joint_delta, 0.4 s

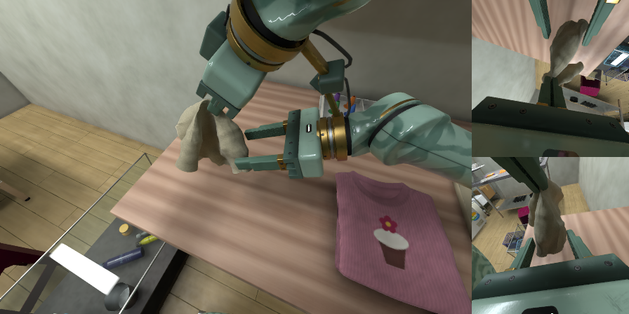R joints 83 44 -67 130 97 -46 9, 439 19 150, 11 91 -41, 99 -12 -1, 63. L joints 146 9 -99 107 158 -134 34, 448 70 230, 33 44 -83, -93 31 -21, 3. Torso joints 190. Base. Head 8 50. Camera 212 10 396, 63 9 -77, 13 -99 0

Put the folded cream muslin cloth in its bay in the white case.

R469471496502428528520460 L500500500500500500500502 B500500500 E499500
